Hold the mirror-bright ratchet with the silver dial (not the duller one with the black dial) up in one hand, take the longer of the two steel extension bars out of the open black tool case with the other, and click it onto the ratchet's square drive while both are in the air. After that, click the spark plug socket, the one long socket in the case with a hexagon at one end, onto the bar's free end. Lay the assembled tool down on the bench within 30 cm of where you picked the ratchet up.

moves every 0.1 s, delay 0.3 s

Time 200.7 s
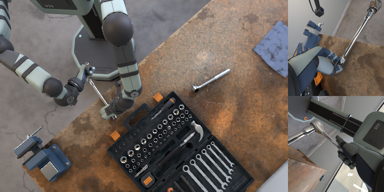C583 R450723301583550523465517592000t554581566i519537549m504536544r490535539e374673310 L461743260506600499591495540015t512474604i517446605m504447605r489450602e481643315

R500499499
R500499499
R500499499
R500499500
hold
hold
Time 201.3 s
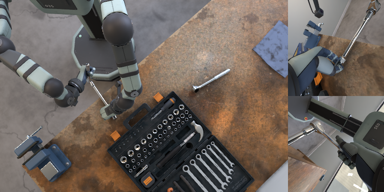C583 R451723300583550523465516592000t554581566i519537549m504536544r490535539e376672310 L461743261506600499591495540015t512474604i517446605m504447605r489450602e481643315

Lt503471487m500510495
hold
hold
R499498501498500500500
hold
R500498500498499499500
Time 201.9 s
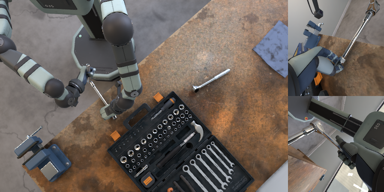C583 R451723300583550523465517592000t554581566i519537549m504536544r490535539e376672310 L461743261506600499591495540015t513474604i517446605m503447605r489450602e481643315

R500498500498499499500
hold
R499499501
hold
hold
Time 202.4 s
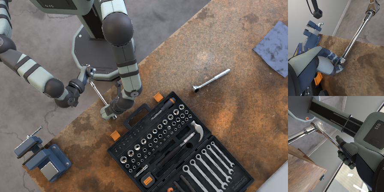C583 R451723299584550522465518592000t553581566i519537549m504536544r490535539e376672310 L461743260506600499591495540015t513474604i516446605m503448605r489451602e481643315

R499499501498499499500
R500499500497499499500
R500498500497499499500
R500498500
L498500502500500500500
R500499501498498499500
hold
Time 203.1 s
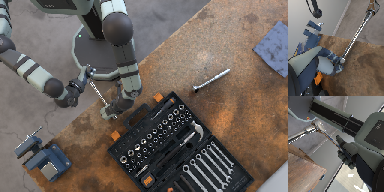C583 R451723299584550521465520592000t553582565i519537549m504536544r490534539e376672310 L461743260506600499591495540015t513474604i516446605m503448605r489451602e481644315

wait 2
R500498500497499499500
hold
R500498500497498498500
R500498499496498498500
hold
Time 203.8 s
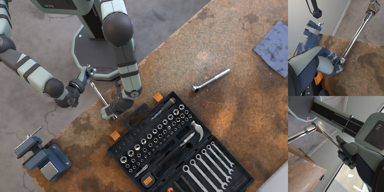C583 R452723299584549521465520591000t553582565i519537549m504536544r490534539e376672310 L461743260506600499591495541015t513475604i516446605m503448605r489451602e481643315

hold
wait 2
R501499500497498498500 Lt501471487i501519492m501509496
R501498499496498498500
R501498499496498498500
R501498499496498498500i500501497
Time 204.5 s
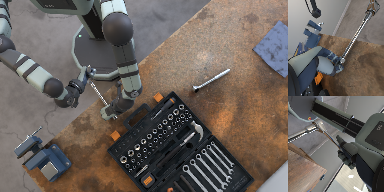C583 R452723298585549521465522591000t553582565i519537550m504536544r490534539e376672310 L461743260506600499591495541015t513475604i516446605m503448605r489451602e481644315

hold
hold
R500499499496498498500
R501499499496497498500
R501499498496497498500
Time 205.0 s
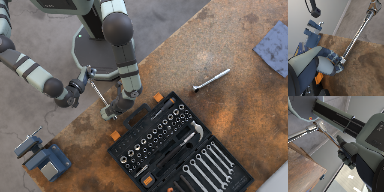C583 R452723298585549520465523591000t552583565i519537550m504536544r490534539e376672310 L461743260507600498591495541016t512475604i519447604m504448605r489451602e481644315

R501498498495497497500 Lt503470487
hold
R501499499 L496500505
hold
hold
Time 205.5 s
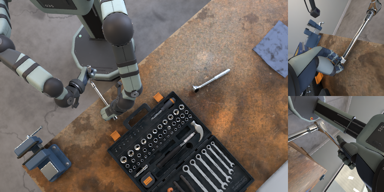C583 R452723298586548520465526590000t552583564i519538550m505536544r490534539e376672310 L462743259507600498591495541016t512475604i519447604m504448605r489451602e481644315

hold
R500498500 L496499505
R499497501496497498500 L496498505501500501500
R499496502495497497500 L496497505
R499496502 L496496505500500500500t504470486
R498496502 L496496505500500500500
R499496503495497498500 L496496504500500500500
